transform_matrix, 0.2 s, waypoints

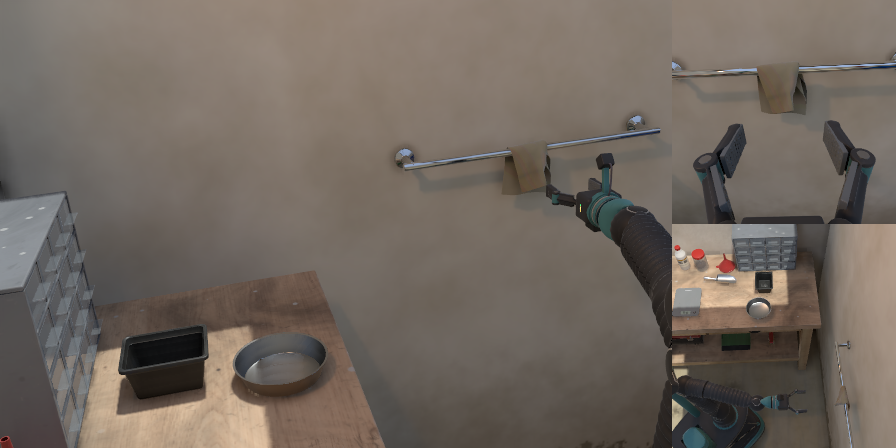R 355 -415 1044, 70 -71 0, -71 -70 0, 80. Camera -81 1003 1584, 55 -75 -38, -83 -56 -9
matrix: -0.003 -0.713 0.701 0.355 -0.001 -0.701 -0.713 -0.415 1.000 -0.003 0.001 1.044; gripper: 0.080

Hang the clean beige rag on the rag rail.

done
